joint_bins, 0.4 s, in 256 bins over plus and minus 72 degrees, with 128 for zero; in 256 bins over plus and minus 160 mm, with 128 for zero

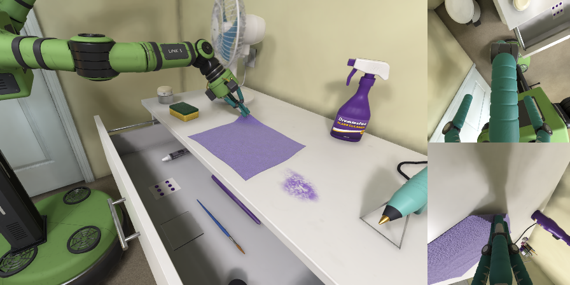R joints 87 45 -89 54 55 -64 -86, 691 -496 244, 48 -44 -76, 87 33 36, 2. L joints 138 -10 -109 34 139 -115 47, 453 -30 561, 0 0 -100, 0 -100 0, 102. Torso joints 597. Camera 240 -963 515, 49 70 -52, 83 -56 3

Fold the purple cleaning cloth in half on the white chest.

133 162 130 174 120 103 193 4 128 128 128 127 128 127 127 255 127
